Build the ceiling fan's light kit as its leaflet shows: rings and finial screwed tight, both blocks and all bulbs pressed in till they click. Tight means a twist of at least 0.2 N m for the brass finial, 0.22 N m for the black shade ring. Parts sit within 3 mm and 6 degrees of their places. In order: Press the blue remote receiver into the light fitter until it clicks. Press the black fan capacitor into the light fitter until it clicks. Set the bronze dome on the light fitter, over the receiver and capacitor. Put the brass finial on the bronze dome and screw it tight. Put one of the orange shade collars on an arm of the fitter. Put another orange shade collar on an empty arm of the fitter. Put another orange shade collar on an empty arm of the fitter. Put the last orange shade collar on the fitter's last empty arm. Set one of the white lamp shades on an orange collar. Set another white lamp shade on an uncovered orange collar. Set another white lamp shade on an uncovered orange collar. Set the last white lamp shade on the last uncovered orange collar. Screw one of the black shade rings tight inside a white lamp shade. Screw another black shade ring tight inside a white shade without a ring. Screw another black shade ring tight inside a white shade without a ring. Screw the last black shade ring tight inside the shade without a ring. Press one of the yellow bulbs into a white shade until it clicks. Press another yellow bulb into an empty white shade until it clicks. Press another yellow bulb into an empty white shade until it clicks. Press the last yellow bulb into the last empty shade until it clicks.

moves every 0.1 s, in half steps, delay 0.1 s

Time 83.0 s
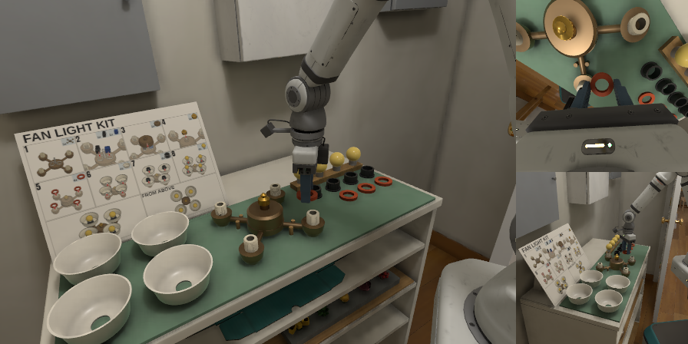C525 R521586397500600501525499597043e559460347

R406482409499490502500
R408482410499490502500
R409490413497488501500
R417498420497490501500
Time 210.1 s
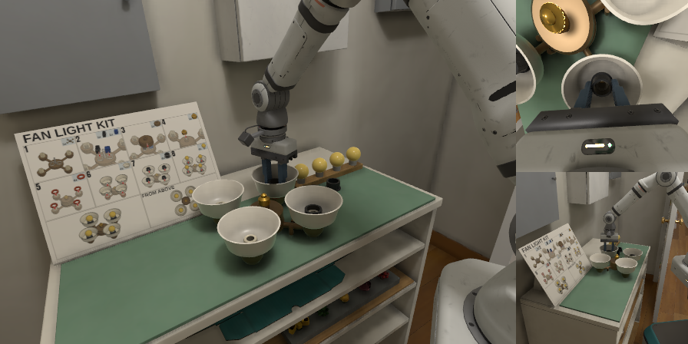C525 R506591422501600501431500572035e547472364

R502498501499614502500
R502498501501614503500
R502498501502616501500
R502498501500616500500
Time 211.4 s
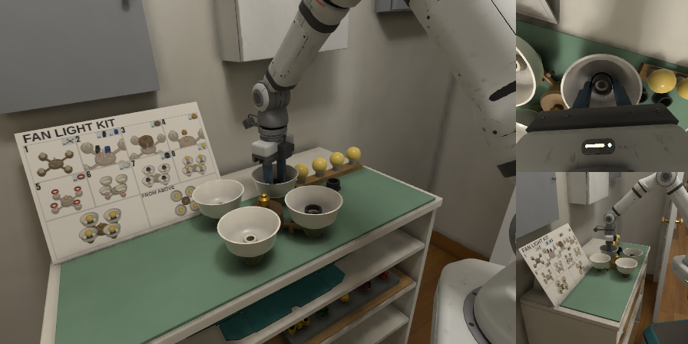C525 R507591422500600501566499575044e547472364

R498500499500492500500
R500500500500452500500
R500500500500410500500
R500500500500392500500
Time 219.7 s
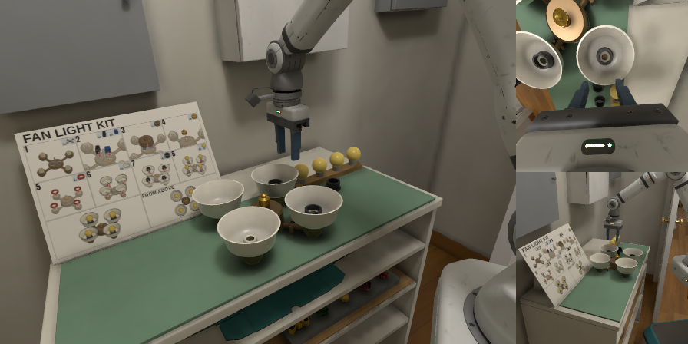C525 R516572424500600500441500580050e557464356

R529514508501390498500
R529512508501390498500
R529512508500390500500
R531514509500390500500
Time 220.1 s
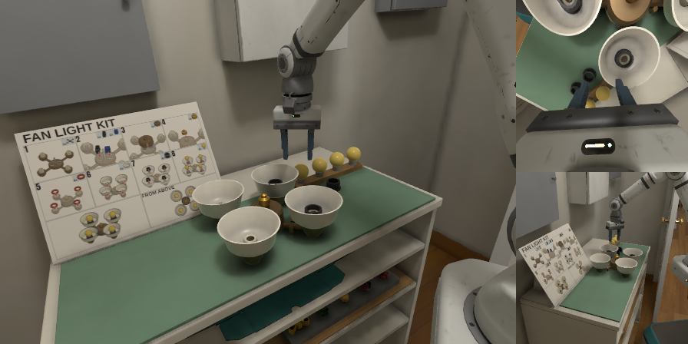C525 R522575426500600500401500511050e559464358

R532514507501388498500
R530514506501390498500
R527518507500392500500
R527534507500400500500
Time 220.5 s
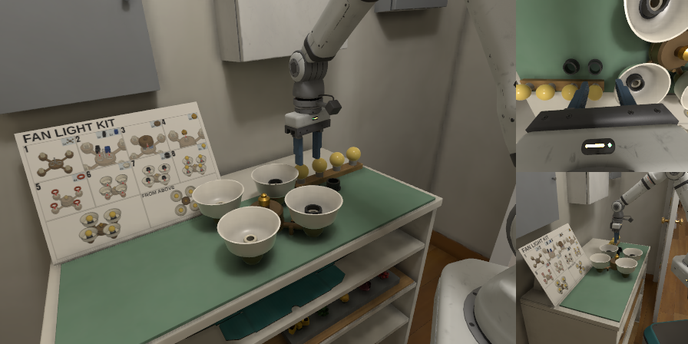C525 R529578428500600500424500435050e561465359

R524552506501416498500
R514556504501446498500
R506546502500476500500
R502528501
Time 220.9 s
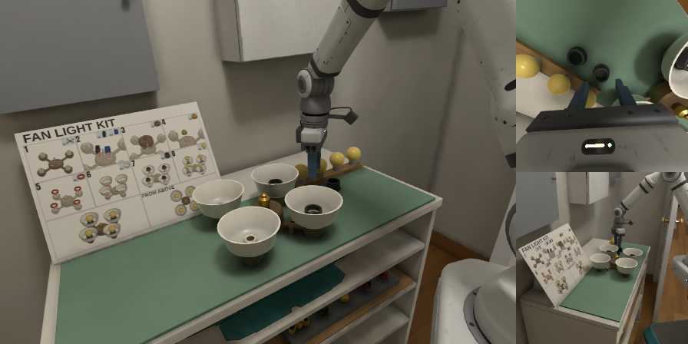C525 R533588429501600500467500406050e561468364

R503514499
hold
hold
hold
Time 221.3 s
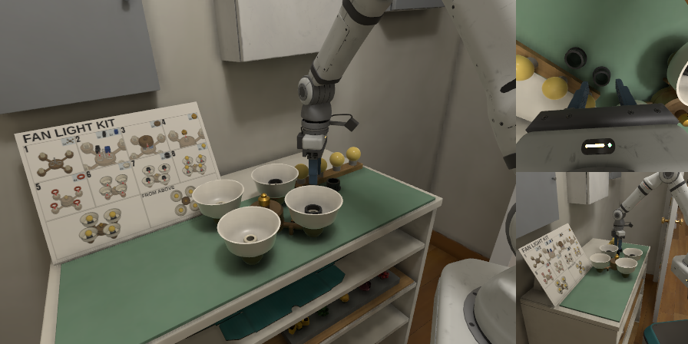C525 R533591429500600500468500405050e560469366

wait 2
R497522501
R497544503502500501500
R499552502
R500542500
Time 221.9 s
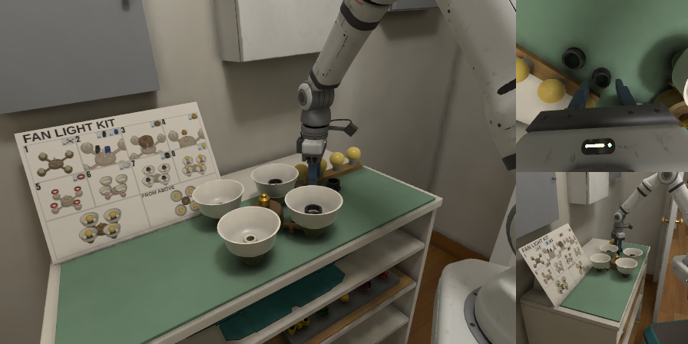C525 R533596429500600500468500405050e559471369

R500522500
hold
R500500500
hold
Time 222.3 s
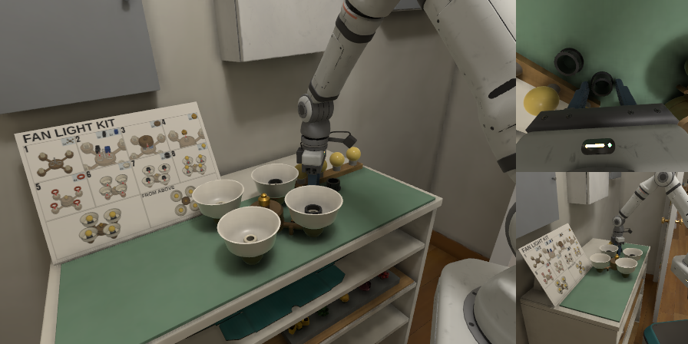C525 R533602429500600500468500405050e557474372

R500500500500500500460
R500500500500500500460
R500498500500500500460
R500498500500500500460
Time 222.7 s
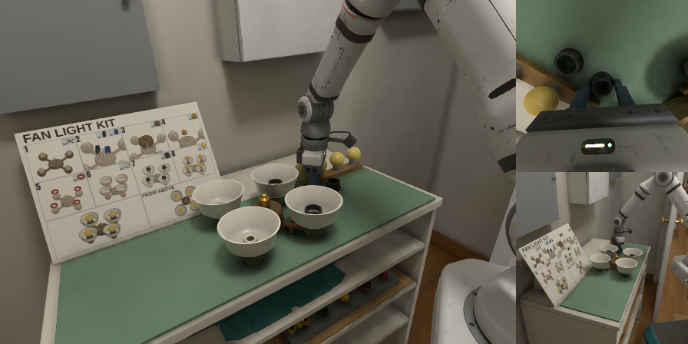C525 R533602429500600500468500405042e557474372

R500500500500500500463
hold
hold
hold
R500472500
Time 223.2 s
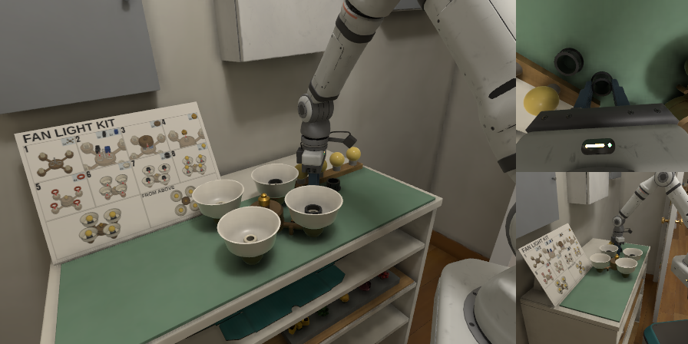C525 R533602429500600500468500405035e557474372

R500444500500498500500
R497414497500494500500
R490398493500488500500
R476392490500474500500
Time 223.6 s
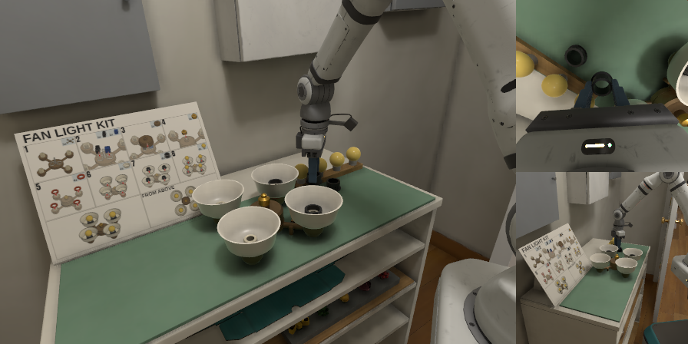C525 R532588429500600501471501404035e560469366

R461400483498456499500
R441428475498432499500
R423458467500412500500
R415482461500400500500
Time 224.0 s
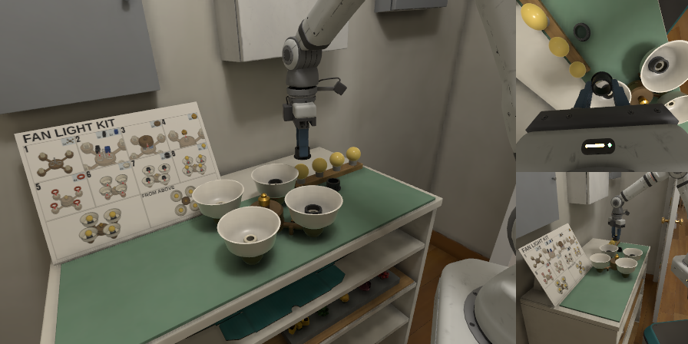C525 R522570424500600500511500401035e561463355

R412496462500398500500
R412506462500398500500
R412506462500396500500
R413504460500396500500
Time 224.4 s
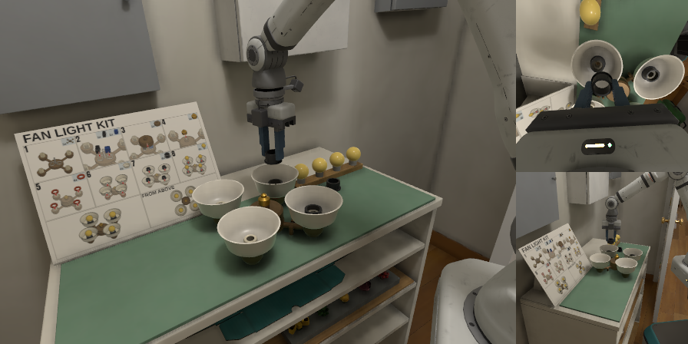C525 R503569416501600500577500436035e553464353

R413504460499398502500
R415504461499398502500
R414506463499398502500
R421514466500406500500
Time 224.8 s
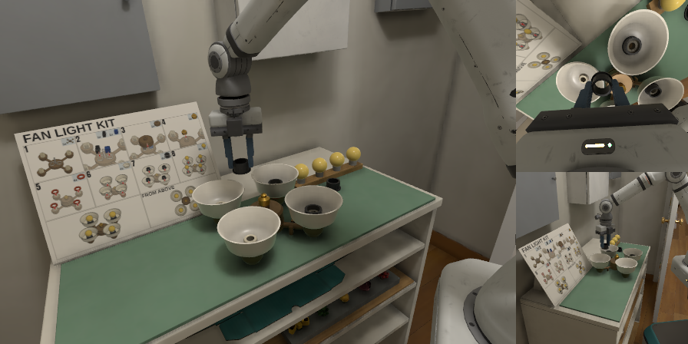C525 R484570408501600500600499508035e544467351

R434522471500422500500
R460526483499452502500
R483524493501480503500
R498520499501494503500
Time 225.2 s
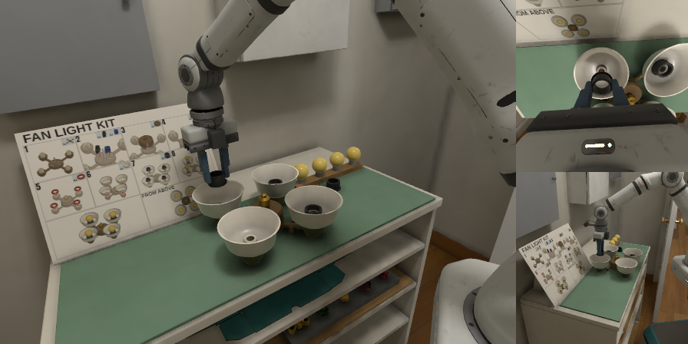C525 R472575403501600500585499553035e536471351

R501514498
R500510500
R500506500
hold
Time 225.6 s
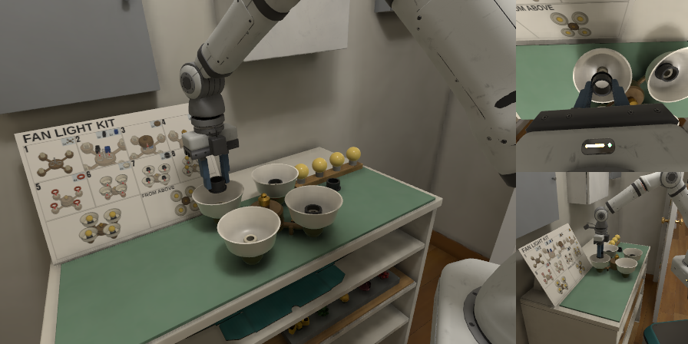C525 R472578403500600500584500555035e535472352

R500502500
hold
hold
hold
R502518501
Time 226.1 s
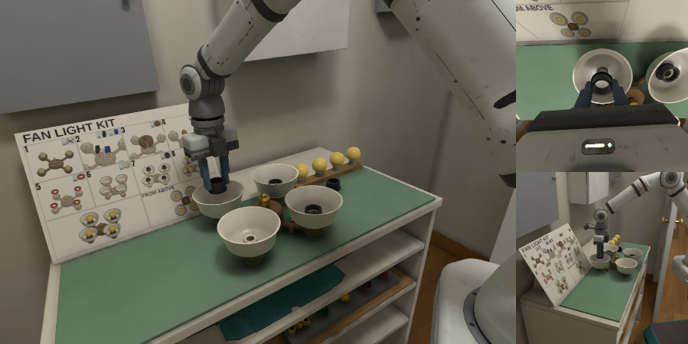C525 R472578403500600500584500554035e534472352

R502538501498500499500
R502544501
R502538501
R502528501
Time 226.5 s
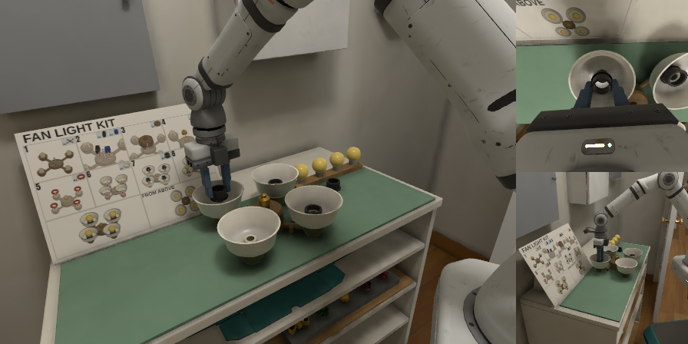C525 R472584403500600499584500554035e532475354

R502520501
R502516501
R500514500
R500508500501500498500
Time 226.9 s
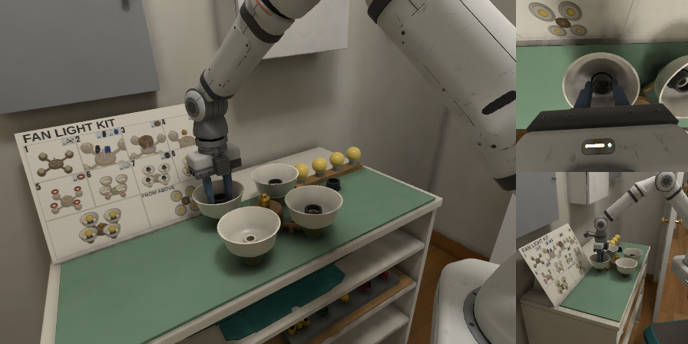C525 R472590403500600500584500554035e531477355

hold
hold
R500504500500546500500
R500504500499592497500
